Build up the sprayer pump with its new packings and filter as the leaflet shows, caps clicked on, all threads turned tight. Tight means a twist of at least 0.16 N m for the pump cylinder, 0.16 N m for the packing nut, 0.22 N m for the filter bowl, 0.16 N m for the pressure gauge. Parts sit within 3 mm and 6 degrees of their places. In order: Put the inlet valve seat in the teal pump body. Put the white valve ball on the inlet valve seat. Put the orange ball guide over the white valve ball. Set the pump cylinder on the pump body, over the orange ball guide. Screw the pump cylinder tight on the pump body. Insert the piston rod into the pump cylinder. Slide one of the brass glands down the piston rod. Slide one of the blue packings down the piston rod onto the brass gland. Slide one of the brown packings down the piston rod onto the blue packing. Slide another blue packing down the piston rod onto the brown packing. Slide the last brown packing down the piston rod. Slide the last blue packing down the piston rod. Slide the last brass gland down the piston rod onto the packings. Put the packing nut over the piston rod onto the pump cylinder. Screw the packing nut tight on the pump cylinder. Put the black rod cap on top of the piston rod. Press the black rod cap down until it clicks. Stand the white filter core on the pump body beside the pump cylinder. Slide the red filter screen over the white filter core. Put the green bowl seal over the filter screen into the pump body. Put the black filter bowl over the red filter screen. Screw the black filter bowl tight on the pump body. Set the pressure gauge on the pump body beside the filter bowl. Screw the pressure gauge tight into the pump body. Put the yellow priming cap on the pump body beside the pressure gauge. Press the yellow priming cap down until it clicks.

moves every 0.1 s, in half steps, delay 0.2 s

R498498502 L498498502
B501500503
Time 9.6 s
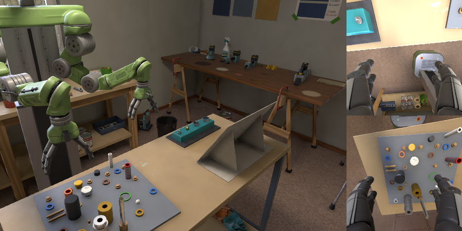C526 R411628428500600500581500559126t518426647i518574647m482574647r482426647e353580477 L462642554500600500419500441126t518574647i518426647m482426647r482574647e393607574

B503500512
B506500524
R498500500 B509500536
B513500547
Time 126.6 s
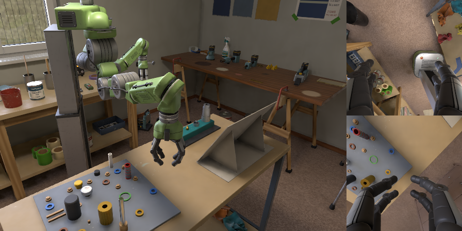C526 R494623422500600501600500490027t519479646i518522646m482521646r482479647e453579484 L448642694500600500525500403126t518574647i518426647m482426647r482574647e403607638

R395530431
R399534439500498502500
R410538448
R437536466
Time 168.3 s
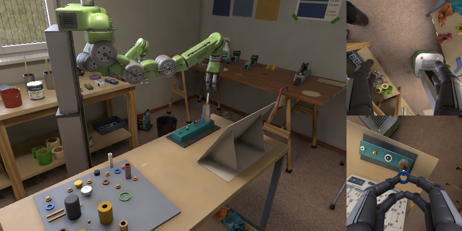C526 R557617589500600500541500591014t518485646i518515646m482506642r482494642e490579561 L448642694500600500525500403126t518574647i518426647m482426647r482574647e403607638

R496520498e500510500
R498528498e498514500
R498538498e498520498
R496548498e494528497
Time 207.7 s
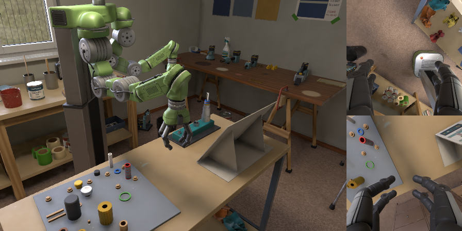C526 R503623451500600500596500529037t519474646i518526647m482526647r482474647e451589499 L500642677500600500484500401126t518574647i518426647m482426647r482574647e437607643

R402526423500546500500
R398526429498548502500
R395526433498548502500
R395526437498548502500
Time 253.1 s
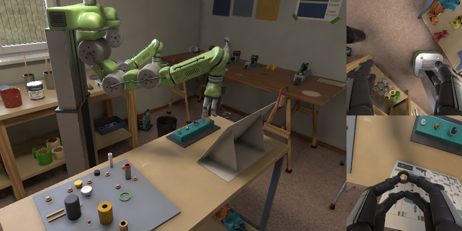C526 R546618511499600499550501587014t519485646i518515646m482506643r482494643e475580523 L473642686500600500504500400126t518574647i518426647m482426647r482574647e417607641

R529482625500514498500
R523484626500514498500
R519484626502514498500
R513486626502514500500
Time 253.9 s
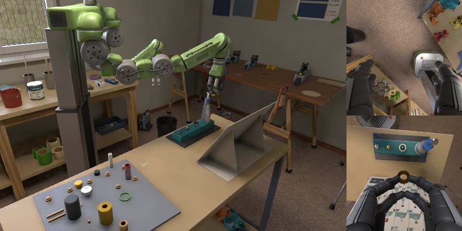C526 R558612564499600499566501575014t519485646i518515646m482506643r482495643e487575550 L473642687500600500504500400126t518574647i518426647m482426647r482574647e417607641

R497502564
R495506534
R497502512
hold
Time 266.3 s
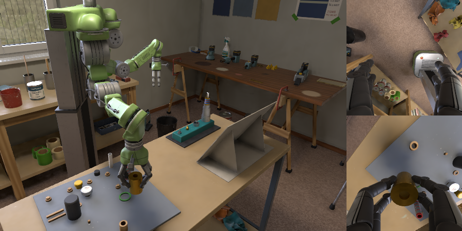C526 R471648428500600500400500495030t519477646i518523646m482520645r482480645e433593494 L473642686500600500504500400126t518574647i518426647m482426647r482574647e417607641

R593458582502462500500
R591460584500464500500
R587462588500464498500
R583462591502462498500
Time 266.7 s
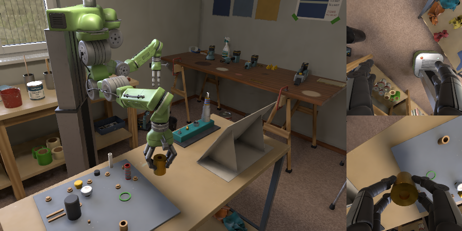C526 R491639444499600500406499467030t519477646i518523646m482520645r482480645e440588501 L473642686500600500504500400126t518574647i518426647m482426647r482574647e417607641

R580464595502462498500
R578464597500464498500
R574466603500466500500
R569464604500464500500
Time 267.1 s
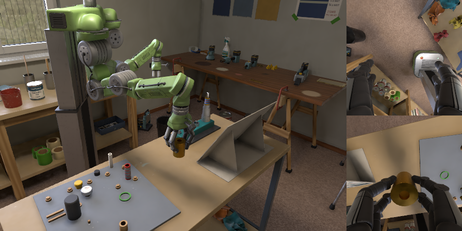C526 R509633463500600500418500443030t519477646i518523646m482520645r482480645e447584507 L473642686500600500504500400126t518574647i518426647m482426647r482574647e417607641

R567466606502464498500
R563466608502464498500
R559468611502466500500
R553468613500466498500
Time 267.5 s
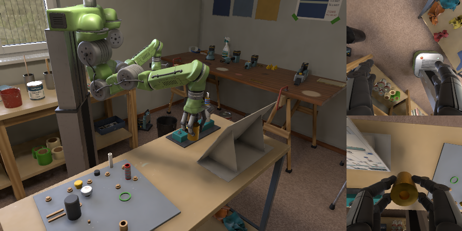C526 R523627482500600500433499426030t519477646i518523646m482520645r482480645e454580515 L473642686500600500504500400126t518574647i518426647m482426647r482574647e417607641

R550468615500464498500
R544470618502464498500
R542470620502464500500
R536470619500464500500
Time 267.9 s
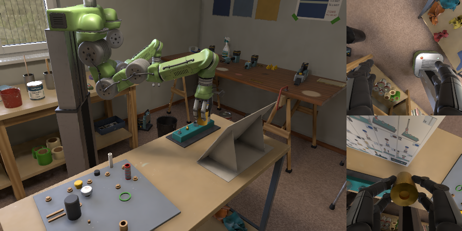C526 R536620509500600500457499410030t519477646i518523646m482520645r482480645e461576523 L473642686500600500504500400126t518574647i518426647m482426647r482574647e417607641

R534470621500464498500
R528472623502464498500
R522472622502464498500
R518472624502464498500
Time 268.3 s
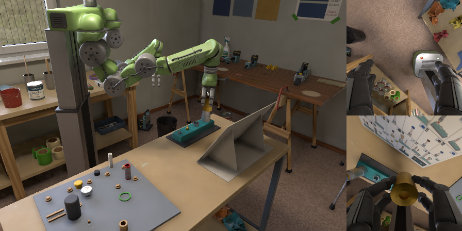C526 R544615535499600499482499402030t519477646i518523646m482520645r482480645e468572533 L473642686500600500504500400126t518574647i518426647m482426647r482574647e417607641

R513474626500462498500
R509476625500462500500i501473488m501477490r501522491
R503476625502462500500
R498480616502462498500
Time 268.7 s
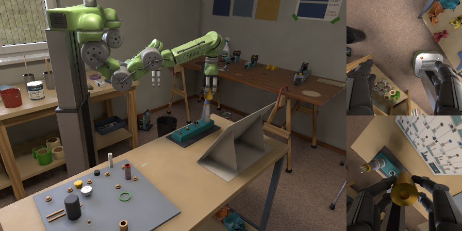C526 R548610562500600499510499400030t519477646i518523646m482520645r482480645e474567545 L473642687500600500504500400126t518574647i518426647m482426647r482574647e417607640

R495486604502466498500
R493494578502478498500
R494498548i501473488m501477490r501522491
R496500520i501473488m501477490r501522491
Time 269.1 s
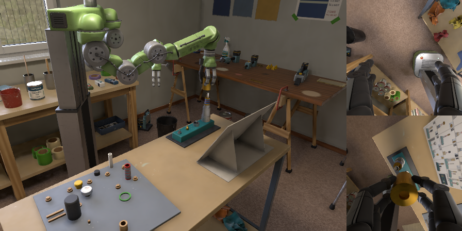C526 R548607586499600499535500406030t519477646i518523645m482520645r482480645e477562558 L473642687500600500504500400126t518574647i518426647m482426647r482574647e417607640

Ri501473488m501477490r501522491
Ri501473488m501478490r501522491
Ri501473488m501478490r501522491
Ri501473488m501478490r501522491
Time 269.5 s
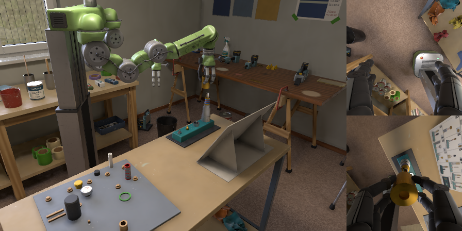C526 R548607591500600500536500407030t519477646i518523645m482520645r482480645e478562562 L473642687500600500504500400126t518574647i518426647m482426647r482574647e417607640

Rt499519492i501473488m501478491r501522491
R496498496i501473488m501478491r501522491
R497498494i501473488m501478491r502522491
Ri501473489m502478491r502522492
Ri502473489m502478491r502522492
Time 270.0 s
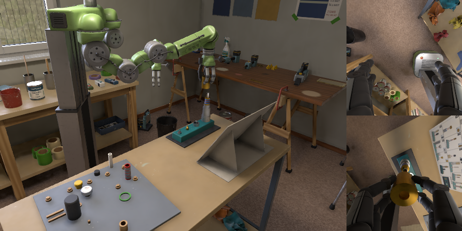C526 R548608590500600500536500407030t519477646i518523645m482520645r482480645e478562561 L473642687500600500504500400126t518574647i518426647m482426647r482574647e417607640

Ri502473489m502478491r502522492
Ri502473489m502478491r502522491
R500498498i502473489m502478491r502522491
R510506501i502473489m502478491r502522491e516508505
R518514504i502473489m502478491r502522491e523520508
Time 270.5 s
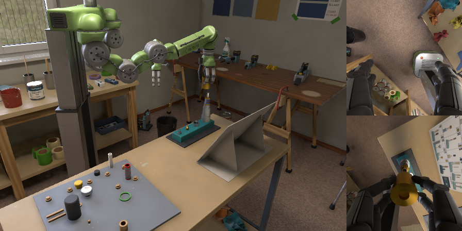C526 R548608590500600500536500407030t519477646i518523645m482520645r482480646e478562561 L473642687500600500504500400126t518574647i518426647m482426647r482574647e417607640

R518522504i502473489m502478491r502522491e521526508
R512522501i502473489m502478491r502522491
R502518498i502473489m502478491r502522491
R496516498i502473489m502478491r502522491
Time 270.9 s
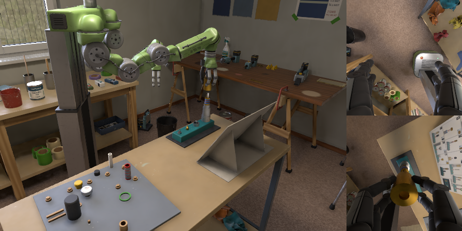C526 R551611591500600500536500407030t519477646i518523645m482520645r482480646e481565562 L473642687500600500504500400126t518574647i518426647m482426647r482574647e417607641

R496518498i502473489m502478491r502522491
R496526498i502473488m502478491r502522491
R496538498i502473488m502478491r502522491
R496548498i502473488m502478491r502522491
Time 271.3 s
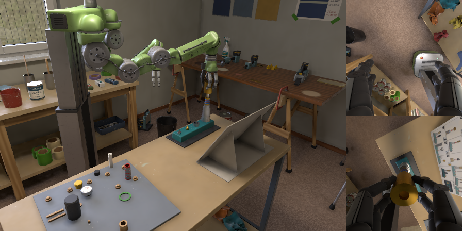C526 R552616591500600500536500407030t519477646i518523645m482520645r482480646e482569563 L473642687500600500504500400126t518574647i518426647m482426647r482574647e417607640

R498554498i502473488m502478491r502522491
R496554498i502473488m502478491r502522491
R496544496i502473488m502478491r502522491
R496530498i502473488m502478491r502522491
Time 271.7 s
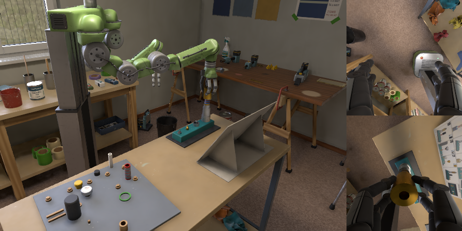C526 R552626591500600500536500407030t519477646i518523645m482520645r482480646e481576562 L473642687500600500504500400126t518574647i518426647m482426647r482574647e417607641

R498516498i502473488m502478491r502522491
R498504500500502500500i502473488m502478491r502522491
R498498500500512500500i502473488m502478491r502522491
R496496500500522498500i502473488m502478491r502522491
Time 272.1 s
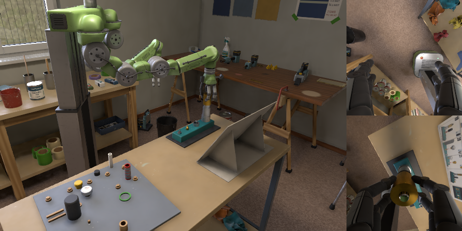C526 R552634591500600500536500407030t519477646i518523645m482520645r482480646e481581562 L473642687500600500504500400126t518574647i518426647m482426647r482574647e417607641

R494496499500528498500i502473488m502478491r502522491
R492496497500528500500i502473488m502478491r502522491
R492496495500526500500i502473488m502478491r502522491
R494496496500526500500i502473488m502478491r502522491
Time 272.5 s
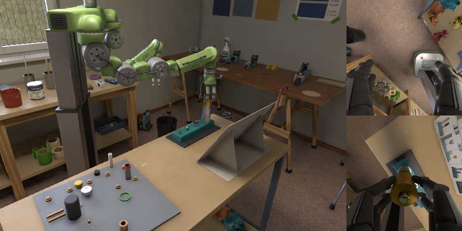C526 R552634591500600500526500403030t519477646i518523645m482520645r482480646e481582562 L473642687500600500504500400126t518574647i518426647m482426647r482574647e417607641

R497496494500526500500i502473488m502478491r502522491
R499496494500528500500i502473488m502478491r502522491
R500496496500528500500i502473488m502478491r502522491
R500496498500526500500i502473488m502478491r502522491
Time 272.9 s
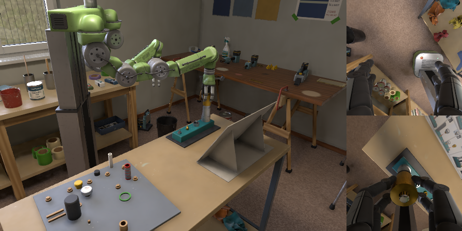C526 R552634591500600499504499400030t519477646i518522645m482520645r482480646e480584562 L473642687500600500504500400126t518574647i518426647m482426647r482574647e417607641

R500496500500526500500i502473488m502478491r502522491
R498496500500526500500i502473488m502478491r502522491
R496496500500526498500i502473488m502478491r502522491
R494498497500526498500i502473488m503478491r503522491
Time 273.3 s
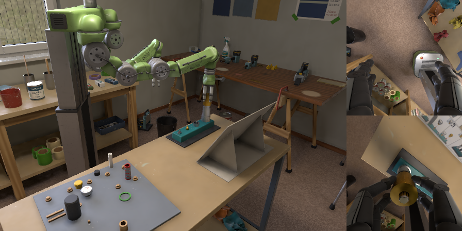C526 R552634591500600500484499401030t519477646i518522645m482520645r482480646e481584563 L473642687500600500504500400126t518574647i518426647m482426647r482574647e417607641

R494500497500528500500i502473488m503478491r503522491
R496500498500524500500i502473488m503478491r503522491
Ri503473488m503478491r503522491
Ri503473489m503478492r503522491
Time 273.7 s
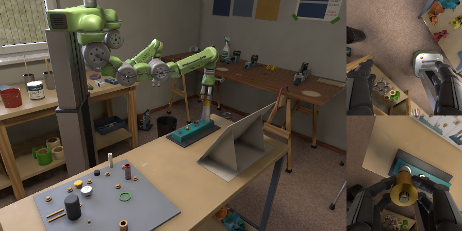C526 R552635591500600500465500406030t519477646i518522645m482520645r482480646e481585563 L473642687500600500504500400126t518574647i518426647m482426647r482574647e417607641

Ri503473488m503478491r503522491
Ri503473488m503478491r503522491
R496496498500512500500i503473488m503478491r503522491
R496496498500542500500i503473488m503478491r503522491
R496496500500570500500i503473488m503478491r503522491
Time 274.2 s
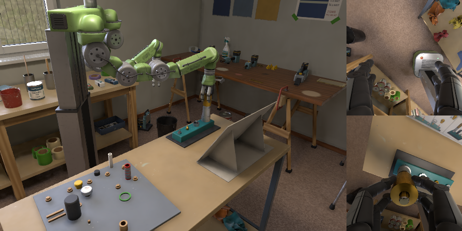C526 R552635591500600500460500408030t519477645i518523645m482520645r482480645e481586563 L473642687500600500504500400126t518574647i518426647m482426647r482574647e417607640

R498496500500594500500i503473488m503478491r503522491
R498496500500606500500t498519492i503473488m503478491r503522491
R498496500500610500500i503473488m503478491r503522491
R498496500500612500500i503473488m503478491r503522491
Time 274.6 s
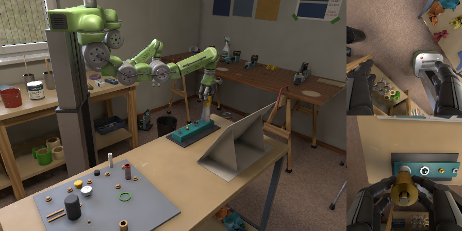C526 R552635591500600500430500428030t519477645i518523645m482520645r482480645e482587563 L473642687500600500504500400126t518574647i518426647m482426647r482574647e417607640

R498496500500612500500t499519493i503473488m503478491r503522491
R498496498498612500500i503473488m503478491r503522491
R498496498498612500500i503473488m503478491r503522491
R498496498500612500500i503473488m503478491r503522491
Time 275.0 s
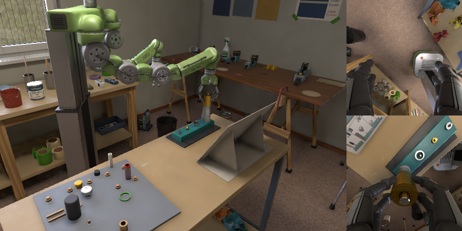C526 R553635592500600500400500500030t518477646i518523645m482520645r482480645e483590563 L473642687500600500504500400126t518574647i518426647m482426647r482574647e417607641

R498496498500612500500i503473488m503478491r503522491
R498496496500612500500i503473488m503478491r503522491
R498496496500610500500i503473488m503478491r503522491
R498496496500612500500i503473488m503478491r503522491
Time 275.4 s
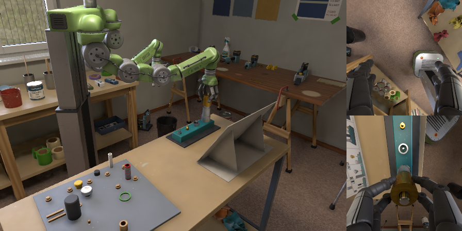C526 R553635591500600500439500579030t518476646i518522645m482520645r482480645e483591563 L473642687500600500504500400126t518574647i518426647m482426647r482574647e417607641

R498496496500612500500i503473488m503478491r503522491
R498496496500612500500i503473488m503478491r503522491
R498496496500612500500i503473488m503478491r503522491
R496496496500612498500i502473488m503478491r503522491
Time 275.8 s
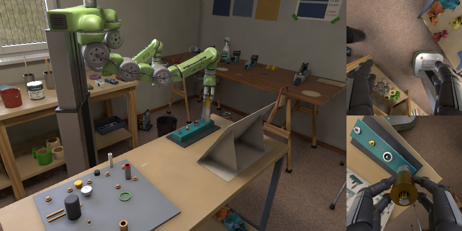C526 R553635591500600500505500600030t518476646i518522645m482520645r482480645e484592563 L473642687500600500504500400126t518574647i518426647m482426647r482574647e417607641

R496496496500612498500i502473488m503478491r503522491
R496496496502612500500i502473488m503478491r503522491
R496496496502610500500i502473488m502478491r502522491
R496496496500606500500i502473488m502478491r502522491
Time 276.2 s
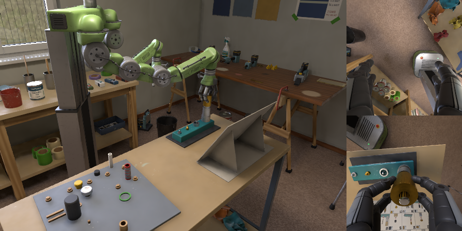C526 R553635591500600500576500565030t518476646i518522645m482520645r482480645e483594563 L473642687500600500504500400126t518574647i518426647m482426647r482574647e417607641

R494496496500594500500i502473488m502478491r502522491
R496496496500572498500i502473488m502478491r502522491
R496492496500538498500t500520492i502473488m502478491r502522491
R496490496500512500500i502473488m502479491r502522491
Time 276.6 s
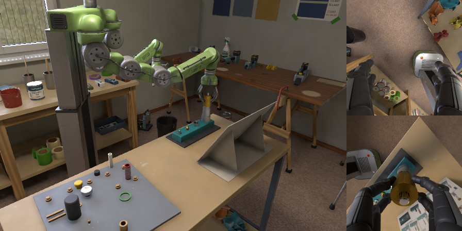C526 R552635591500600500599500486030t518476646i518522645m482520645r482480645e483594563 L473642687500600500504500400126t518574647i518426647m482426647r482574647e417607641

R496488496i502473488m502478491r502522491
R496486496i502473488m502478491r502522491
R496486496500500498500i502473488m502478491r502522491
Ri502473488m502479491r502522491
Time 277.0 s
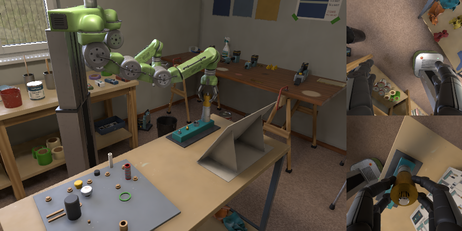C526 R552635591499600500595501469030t519477646i518522645m482520645r482480646e483594563 L473642687500600500504500400126t518574647i518426647m482426647r482574647e417607641

Ri502473488m502479491r502522491
Ri502473488m502478491r502522491
R496490498t499512496i501483494m501487496r501514496
R496494500t500502499i500497499m500498499r500502499
R496498500500498498500t500499500i500501500m500501500r500499500
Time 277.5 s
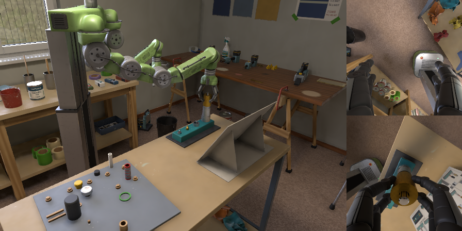C526 R552635591500600500595500468030t519476646i518522645m482520645r482480646e483594563 L473642687500600500504500400126t518574647i518426647m482426647r482574647e417607640

R496500500500496500500t500499500i500501500m500501500r500499500
R496500500500484500500t500498500i500501500m500501500r500498500
R498500500500458500500t500498500i500502500m500502500r500498500
R496500500502430500500t500495500i500504500m500507500r500493500
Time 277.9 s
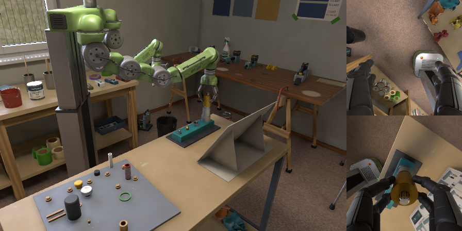C526 R552635591500600499596500471035t519474646i518525646m482522646r482478646e483594563 L473642686500600500504500400126t518574647i518426647m482426647r482574647e417607640

R496498500502408500500t500496500i500505500m500508500r500492500
R496498498500396500500m500507500r500493500
R496498496500392500500m500503500r500497500
R496498496500392500500t500500501
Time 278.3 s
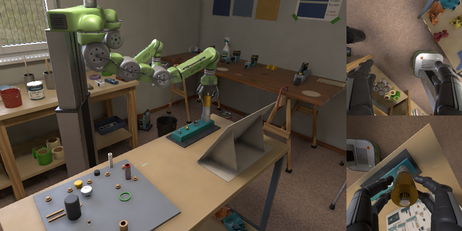C526 R552635591500600500597500524044t519470646i518529646m482529646r482471646e483594563 L473642687500600500504500400126t518574647i518426647m482426647r482574647e417607641

R496498496500392500500i500500501
R498498498500390500500r500501500
R496500498500390500500
R496498498500390500500
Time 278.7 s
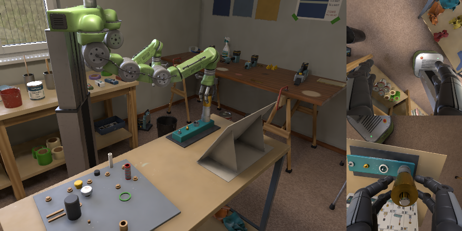C526 R552635591500600500551500586045t519469647i518531646m482531646r482469646e483593563 L473642687500600500504500400126t518574647i518426647m482426647r482574647e417607641

R496498498500392500500
R498496498500392500500
R496498498500390500500
R496498498500390500500
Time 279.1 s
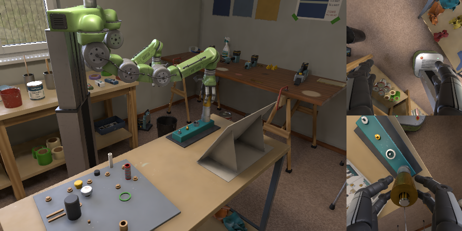C526 R552635591500600500475500597045t519470647i518530647m482531646r482470646e483592563 L473642687500600500504500400126t518574647i518426647m482426647r482574647e417607641

R496498498500390500500
R498498498500392500500
R498498498500392500500
R496496498502392500500e500496498
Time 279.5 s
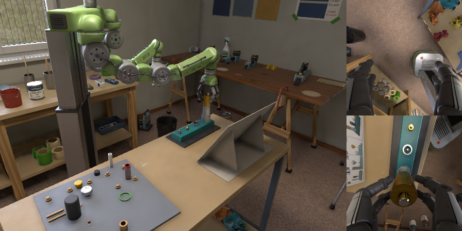C526 R552635591499600500413500550045t519470647i518530647m482531646r482470646e483590563 L473642687500600500504500400126t518574647i518426647m482426647r482574647e417607641

R496496496502390498500
R498498496500390498500
R496498498500392500500
R496498500500392500500
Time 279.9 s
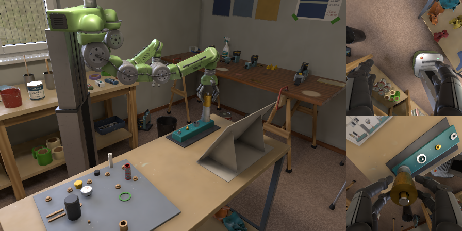C526 R552635591500600500404500473045t519470647i518530647m482531646r482470646e482589563 L473642687500600500504500400126t518574647i518426647m482426647r482574647e417607641

R498498498500390500500
R498498498500390500500
R496498496500390500500
R496498496500396500500
